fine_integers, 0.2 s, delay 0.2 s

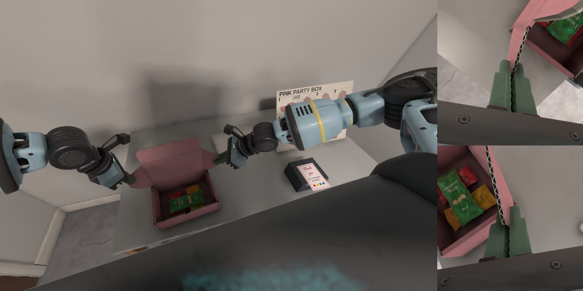R 455 -120 929, 29 64 -71, 92 -39 3, 2. L 445 176 960, 13 -18 -98, -90 -43 -4, 2. Base. Head -17 49. Camera 119 -23 1416, 63 -19 -75, -30 -96 0
45508,-12024,92938,-21449,-14380,-9097,228,44480,17633,95995,25702,-16281,3169,226,0,0,0,-2999,8508

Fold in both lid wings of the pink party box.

44643,-11639,92703,-22741,-13019,-9852,349,43734,17248,95945,26882,-14404,3787,348,2,-10,0,-2976,8503
